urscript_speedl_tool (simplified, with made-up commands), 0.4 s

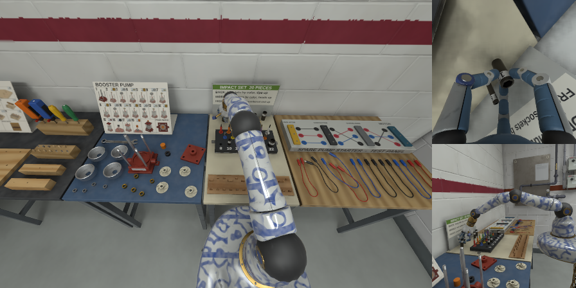R 54 674 785, -7 86 51, -12 -52 85, 21, tips 0 -18 145, 17 9 146, -17 9 146. Base. Camera 727, 0 78 63, 100 0 0

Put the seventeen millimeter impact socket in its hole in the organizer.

speedl(in_tool([-0.013, 0.040, -0.118, 0.03, -0.01, 0.03]), a=5)
rq_move(246)
set_thumb([0.000, 0.003, 0.001])
set_index([-0.006, 0.001, -0.001])
set_middle([0.004, -0.001, -0.003])
set_base([0.000, 0.000, 0.000])
